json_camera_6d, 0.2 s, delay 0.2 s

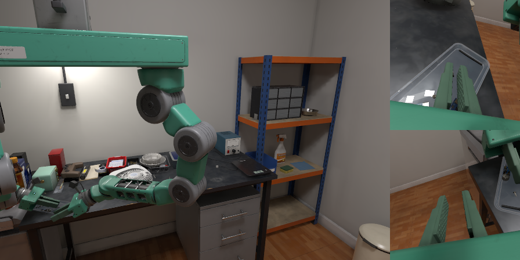R -565 346 888, -88 45 -13, -26 -26 93, 26. L -621 343 1022, 87 37 32, 23 27 -94, 10. Base. Camera 623, 0 -96 -27
{"right": {"position": [-0.565, 0.346, 0.888], "rotation": [-0.391, -0.853, -0.346, -0.264, -0.256, 0.930], "gripper": 0.026}, "left": {"position": [-0.621, 0.343, 1.022], "rotation": [0.431, -0.890, -0.149, 0.227, 0.266, -0.937], "gripper": 0.010}, "base": [0.000, 0.000, 0.000]}

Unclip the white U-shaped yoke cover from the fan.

{"right": {"position": [-0.565, 0.346, 0.888], "rotation": [-0.390, -0.853, -0.346, -0.264, -0.256, 0.930], "gripper": 0.026}, "left": {"position": [-0.621, 0.346, 1.023], "rotation": [0.434, -0.889, -0.146, 0.228, 0.265, -0.937], "gripper": 0.010}, "base": [0.000, 0.000, 0.000]}
